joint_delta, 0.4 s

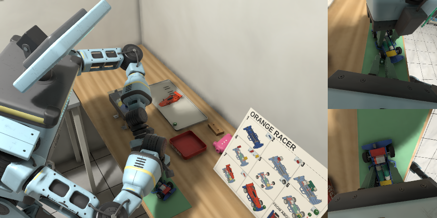R joints 82 21 -73 99 -119 98 110, 456 -64 22, 1 0 -100, -62 -78 -1, 39. L joints 101 38 -111 118 -146 28 43, 430 9 36, 29 -68 -67, -92 -39 0, 16. Torso joints 431. Base. Camera 517 -883 1039, -3 78 -62, 100 2 -2

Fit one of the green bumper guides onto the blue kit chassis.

R498501496502492496501491 L493496501492496497498493
